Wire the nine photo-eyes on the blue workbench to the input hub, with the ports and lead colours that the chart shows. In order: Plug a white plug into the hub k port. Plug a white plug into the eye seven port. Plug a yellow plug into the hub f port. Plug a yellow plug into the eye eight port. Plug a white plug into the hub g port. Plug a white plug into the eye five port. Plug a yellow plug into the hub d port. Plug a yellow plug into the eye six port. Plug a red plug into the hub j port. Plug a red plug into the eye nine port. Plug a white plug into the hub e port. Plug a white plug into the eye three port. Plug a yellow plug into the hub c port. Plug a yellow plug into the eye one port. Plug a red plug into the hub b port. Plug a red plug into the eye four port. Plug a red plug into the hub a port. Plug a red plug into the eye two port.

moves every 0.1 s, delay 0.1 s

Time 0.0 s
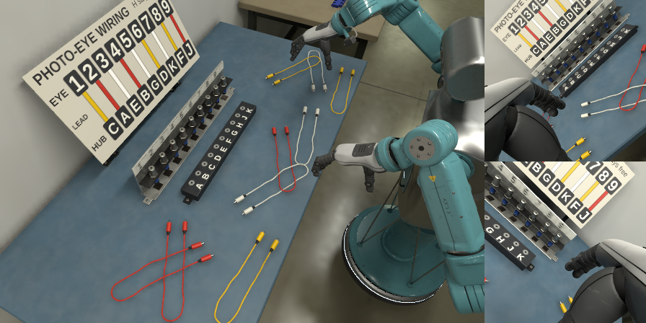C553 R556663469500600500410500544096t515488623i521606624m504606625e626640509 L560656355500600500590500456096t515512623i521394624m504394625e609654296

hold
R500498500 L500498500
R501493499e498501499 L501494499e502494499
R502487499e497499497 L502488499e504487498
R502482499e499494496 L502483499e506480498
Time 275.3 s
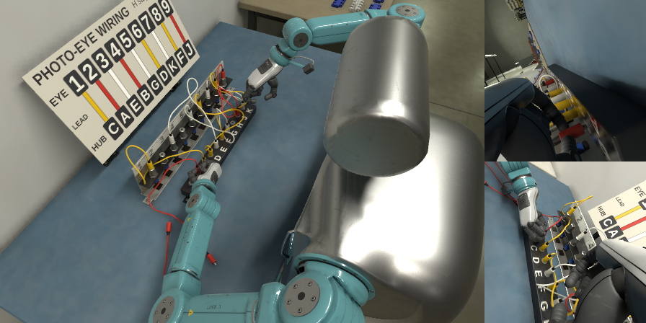C553 R516677439500600500406500466014t517527606i518567607m506543574e609626457 L467711403436540566428499431001t517466606i518443608m506455562e473674285

L498509498
L498510497
L498512497
L498513498
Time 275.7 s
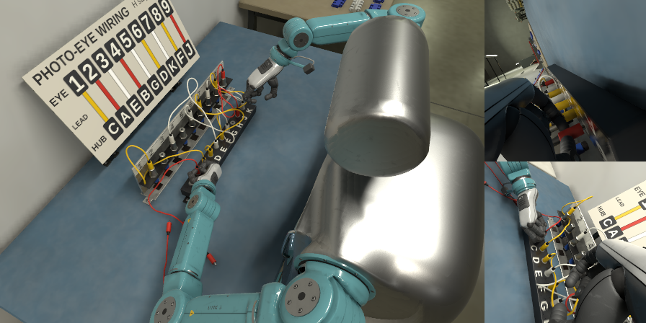C553 R516677439500600500406500466014t517527606i518567607m506543574e609626457 L467712403436540566428499431001t516465606i518443608m506455562e474675285

L498512498
hold
hold
L499508498
L499505498
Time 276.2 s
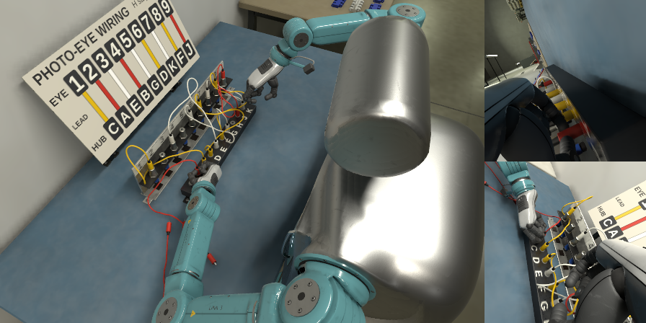C553 R516677439500600500406500466014t517527606i518567607m506543574e609626457 L467713403437540566428500431001t516465606i518443609m506455562e474676285

L500503499
L500502499
hold
hold
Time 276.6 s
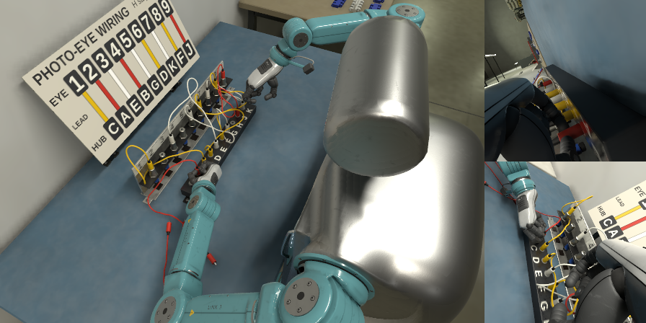C553 R516677439500600500406500466014t517527606i518567607m506543574e609626457 L467713403436541565428499431001t516465606i518443609m506455562e474675285

L500500500
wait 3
Lt502487493i503513492
Lt500498499i500503499
Lt500501500i500499500
Lt500502500i500498500
Lt500502500i500498500
Lt500503500i500498500
Lt500504500i500497499
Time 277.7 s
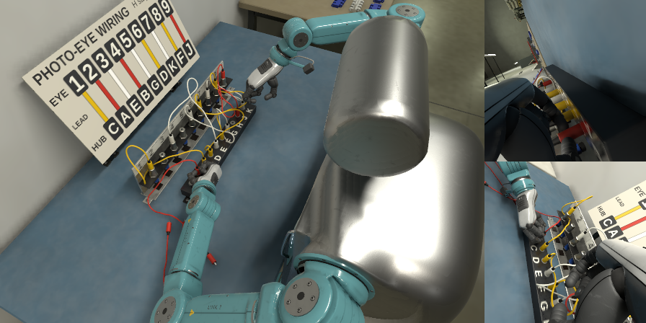C553 R516677439500600500406500466014t517527606i518567607m506543574e609626457 L467713403436541565428499430005t517468606i518441609m506455562e474675285

Lt500502500i500498500
L501499499i499497500m500501505
L504498496t501498500m500501506
L509496491t501500500i500497499m500500506
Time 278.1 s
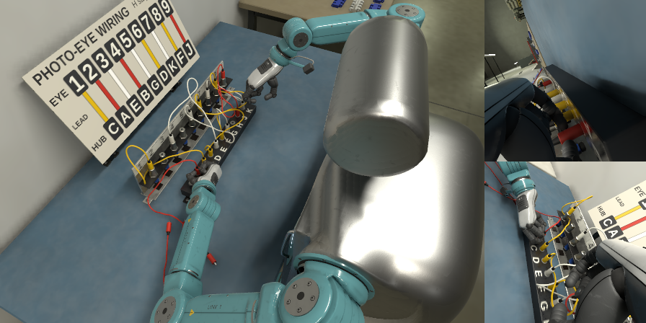C553 R516677439500600500406500466014t517527606i518567607m506543574e609626457 L467713402436541565428499430009t517471606i518438609m506456565e474675285

L514491484i500498499m500500506
L520486479t500503500i500497499m500501505
L525482475t500502500m500501504
R499501497 L526479472499499500500t500503500i500498500
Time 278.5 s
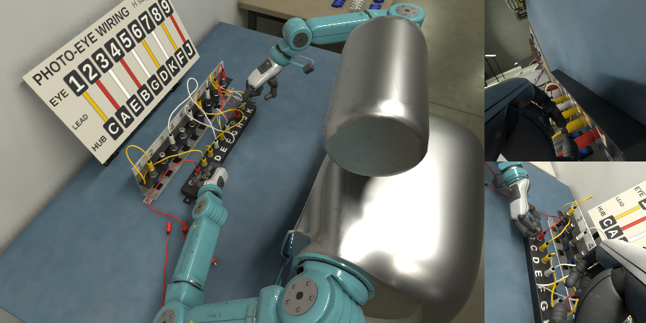C553 R516677439500600500406500466014t517527606i518567607m506543574e609626457 L474708395436541565428499430011t517472606i518434607m506456573e474677276

R496504491498499499500 L523479472498497498500
R491508481496497498500 L516482474496493495500
R486512470493496497500 L505486478492487490500
R482515461491496497500 L497490480489483486500
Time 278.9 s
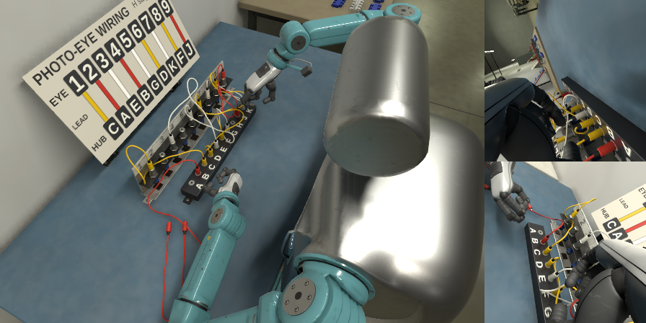C553 R513680433502600496407500463014t517527606i518567607m506543574e603627459 L483700383434548558434499425014t517474606i518433608m506457574e475677270

R480517458491496496500 L492491481489480484500
R479517457491496496500 L491492481490479482500
R479516456492496497500 L490492481491480481500
R480515455492496497500e457509500 L488492478492480481500
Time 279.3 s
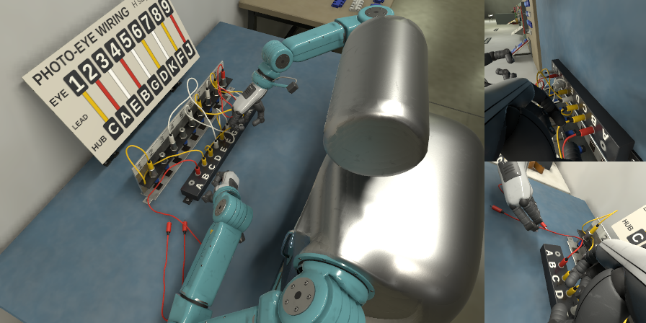C553 R505687414509598483410501457014t517527606i518567607m506543574e585631461 L480697373436571529458500409014t517474606i518433608m506457574e474676272

R480515456492496497500e456509497 L486491473493481481500
R479515456493496497500 L483489466495482482500
R479516456493496496500 L480488460497483484500
R480516456492496496500 L478488456498484484500
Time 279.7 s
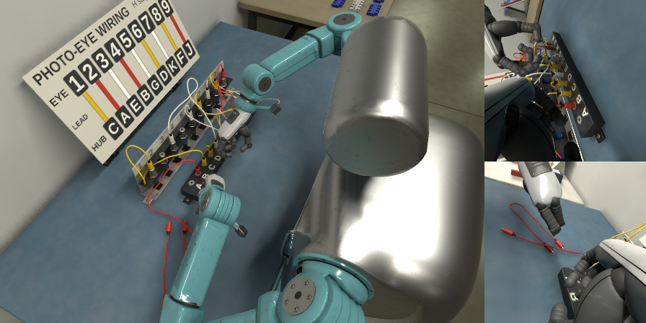C553 R496693394515595473413500451014t517527606i518567607m506543574e566637458 L474693359454588507485500401014t517474606i518433608m506457574e472673265

R480515456492496496500 L477488454499484484500
R479516456493496496500e458516480 L478487453500484484500
R479517456493496497500e460516477 L478487453501484484500
R480517456494497497500 L477488453502485484500
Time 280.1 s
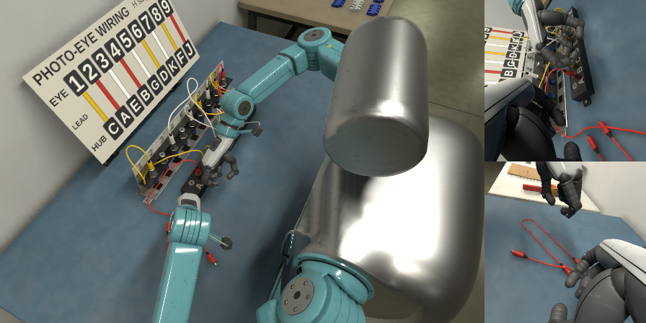C553 R487700375524590464416501446014t517527606i518567607m506543574e548644450 L465688338476597498509500400014t517474606i518433608m506457574e474664245

R481519457494497496500 L477489453503485485500
R480520458494497497500 L478488453503487487500
R480520458495497497500 L479488453502491491500
R483518463496498497500 L480488453501495495500
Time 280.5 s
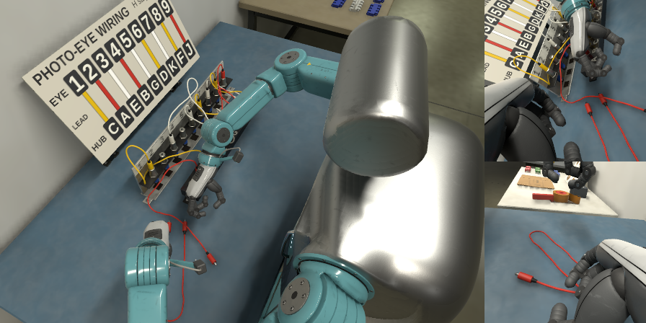C553 R480707358530585458419500442014t517527606i518567607m506543574e537652440 L457684320495600499527501404014t517474606i518433608m506457574e479654229

R487514472497499498500 L481489453
R492509483498499500500 L483490458
R497504493 L487492469
L491495481
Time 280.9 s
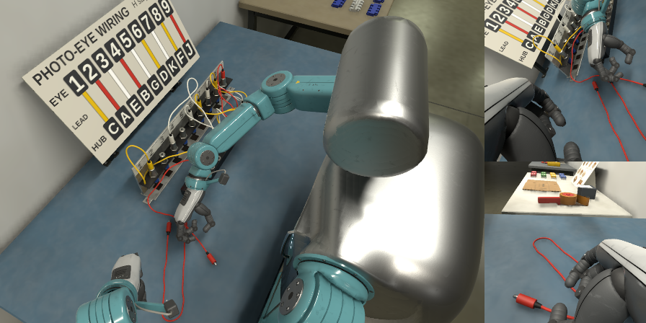C553 R474714345535582455421500439014t517527606i518567607m506543574e529659427 L448678299500600500531500405014t517474606i518433608m506457574e490628213

L496497492
L499500498
hold
hold
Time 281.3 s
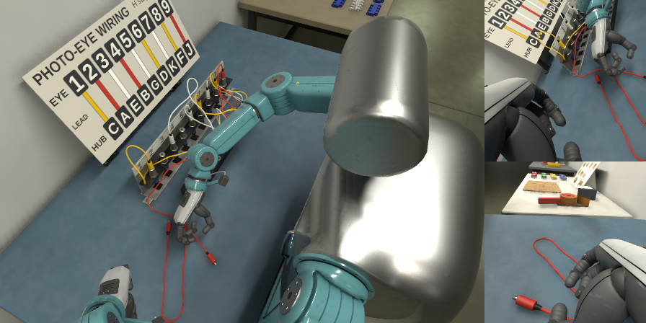C553 R474713345534582455420500440014t517527606i518567607m506543574e529659427 L447677296500600500531500405014t517474606i518433608m506457574e491626212

hold
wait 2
L501501499
hold
hold
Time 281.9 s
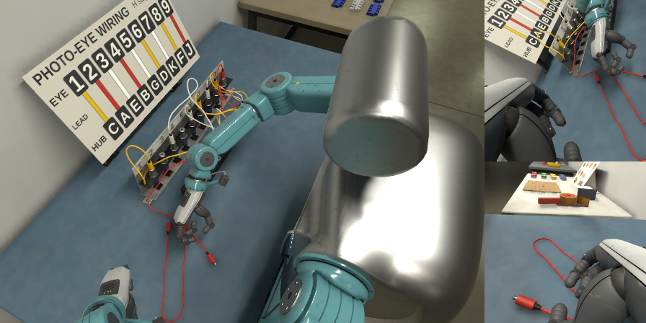C553 R474713345534582455420500440014t517527606i518567607m506543574e529659427 L447677296500600500531500405014t517474606i518433608m506457574e492625212

hold
R502503497e499499499
R506507492e499500498
R511512486e499504496
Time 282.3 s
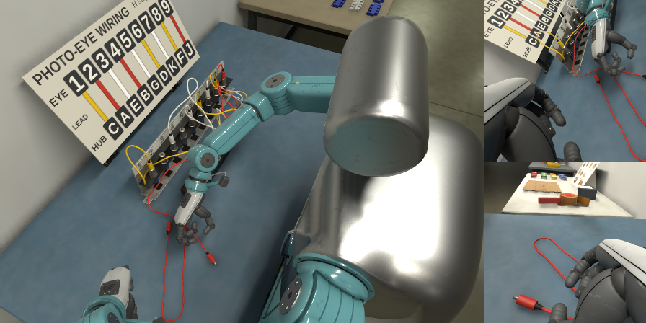C553 R475715343534582455420500440014t517527606i518567607m506543574e529659427 L447677296500600500531500405014t517474606i518433608m506457574e492625212

R513516482
R513517483
R512517486
R508515490
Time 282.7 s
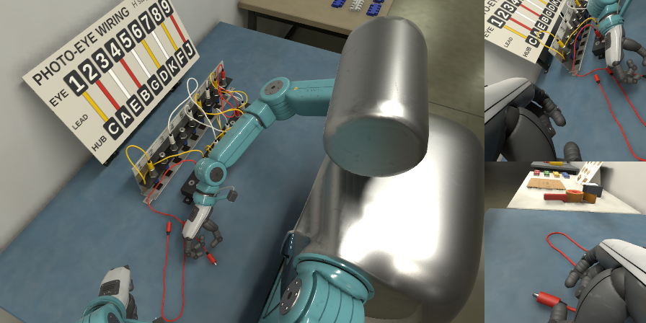C553 R481722336534582455420500440014t517527606i518567607m506543574e529662424 L447678296500600500531500405014t517474606i518433608m506457574e492625212

R504512495500501500500
R501508498
R500505499
hold
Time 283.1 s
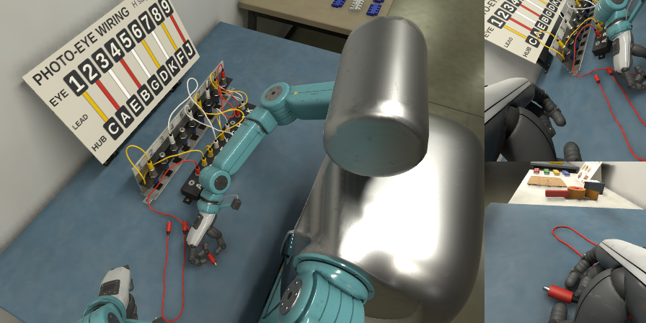C553 R482726335534582454420500440014t517527606i518567607m506543574e530665423 L447677296500600500531500405014t517474606i518433608m506457574e492625212

hold
hold
Rt500505500i500495500
hold
Ri500495500
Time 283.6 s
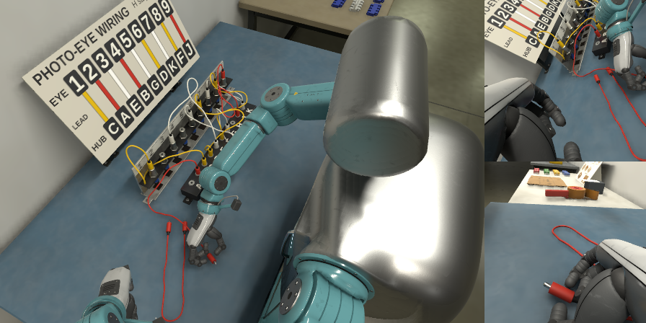C553 R482726335534582454420500440010t517529606i518565608m506543574e530665423 L447678296500600500531500405014t517474606i518433608m506457574e492625212

Ri500495500
Rt500501500i500495500
Rt500502500i500495500
Rt500503500i500500499
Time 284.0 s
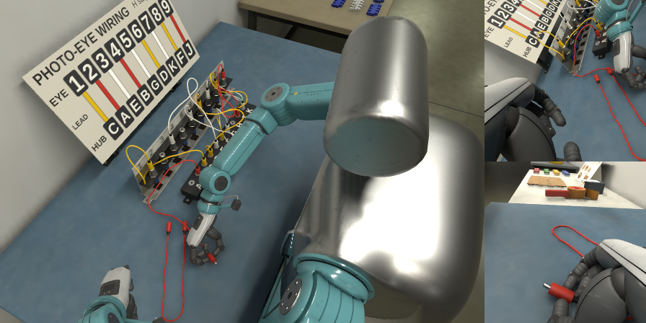C553 R482726335534582454420500440004t517532606i518560608m506543574e530665423 L447678296500600500531500405014t517474606i518433608m506457574e492625212

Rt500501500i500499500
Rt501506497i502492496m500501499
Rt502514492i503484491m500500497
Rt502519488i504481487
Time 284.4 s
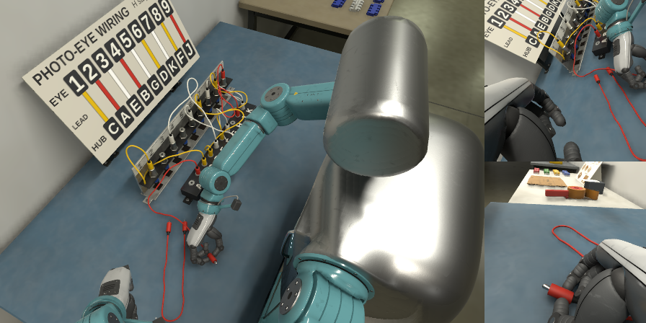C553 R482726335534582454420500440002t518534606i519558607m506543573e530665423 L447678296500600500531500405014t517474606i518433608m506457574e492625212

Rm500500497
R500497500t503520488i503481488m500500497
R500493500m500500497
R500485501m500500497
